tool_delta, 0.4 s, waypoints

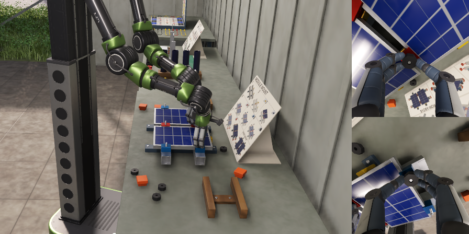R 138 744 1410, -1 100 1, -35 0 -94, 20, tips 0 -19 144, 12 16 146, -12 20 146. L 129 745 1623, -1 100 1, 74 0 67, 20, tips 0 18 144, 12 -19 146, -12 -17 145. Base. Camera 845, 2 41 91, 100 -5 0

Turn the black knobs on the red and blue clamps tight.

R498500499499501501505t500496500i500503500m500504500 L501499498500499502505t500504500i500497500m500497500 B500500500
